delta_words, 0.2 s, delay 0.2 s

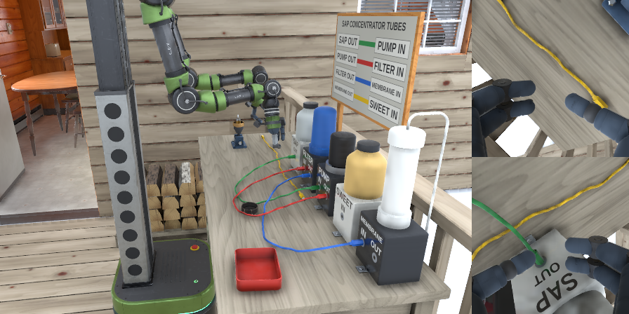R 176 509 1449, 28 90 33, 20 -40 90, 30, tips 0 -24 130, 12 23 130, -12 23 130. L 135 505 1766, 32 92 -23, -63 39 67, 30, tips 0 24 129, 12 -24 130, -12 -23 130. Base. Camera 621, -1 36 93, 100 2 0

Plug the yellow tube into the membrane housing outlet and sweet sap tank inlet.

R down 12 close 1t500500500i500500500m500500500 L down 12t500500500i500500500m500500500 B500500500
